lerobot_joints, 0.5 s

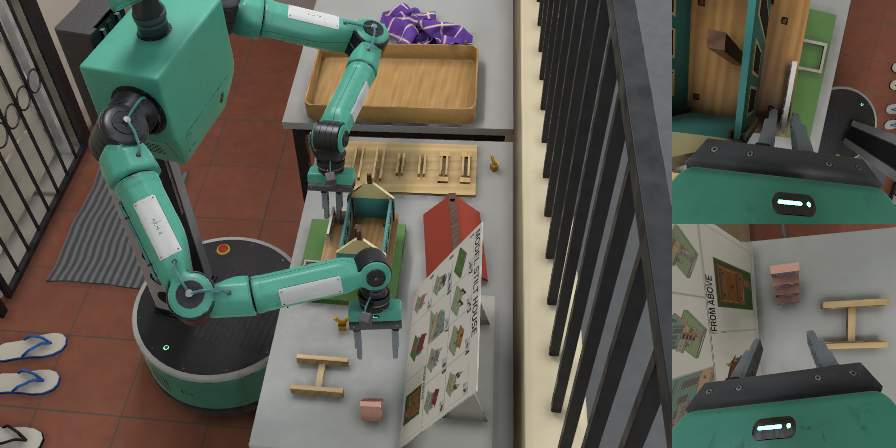R joints 56 40 -59 79 -138 96 101, 693 -388 92, 12 -34 -93, -95 -32 0, 66. L joints 68 24 -90 112 -116 72 10, 462 -39 106, 6 -31 -95, -98 -19 0, 20. Torso joints 659. Base. Camera 1069 -1310 1595, -29 61 -74, 94 34 -8
{"right_j1.pos": 55.5, "right_j2.pos": 39.8, "right_j3.pos": -58.9, "right_j4.pos": 78.6, "right_j5.pos": -137.7, "right_j6.pos": 95.7, "right_j7.pos": 101.0, "right_grip.pos": 60, "left_j1.pos": 67.6, "left_j2.pos": 24.1, "left_j3.pos": -89.8, "left_j4.pos": 112.3, "left_j5.pos": -115.8, "left_j6.pos": 71.6, "left_j7.pos": 9.9, "left_grip.pos": 18, "t1.pos": 659.3, "forward.pos": 0.0, "left.pos": 0.0, "turn_left.pos": 0.0}

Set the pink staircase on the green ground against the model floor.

{"right_j1.pos": 56.6, "right_j2.pos": 41.9, "right_j3.pos": -57.4, "right_j4.pos": 76.4, "right_j5.pos": -136.1, "right_j6.pos": 95.6, "right_j7.pos": 98.9, "right_grip.pos": 60, "left_j1.pos": 71.3, "left_j2.pos": 23.6, "left_j3.pos": -86.9, "left_j4.pos": 113.9, "left_j5.pos": -111.1, "left_j6.pos": 75.5, "left_j7.pos": 10.8, "left_grip.pos": 18, "t1.pos": 659.6, "forward.pos": -0.1, "left.pos": 0.0, "turn_left.pos": 0.0}
